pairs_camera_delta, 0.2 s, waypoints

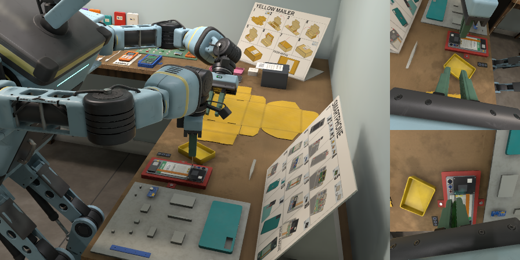R -7 57 1147, -4 88 48, -5 48 -88, 8. L 54 -57 1261, -24 93 -27, -95 -18 24, 20. Base. Camera 676, 4 -88 -48

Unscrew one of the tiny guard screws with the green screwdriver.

R: position x=+0 y=-1 z=+1 rotation rx=-1.2 ry=+24.2 rz=+13.1 grip=-8 | L: position x=+0 y=+0 z=+0 | base forward=+0 left=+0 turn_left=+0.0
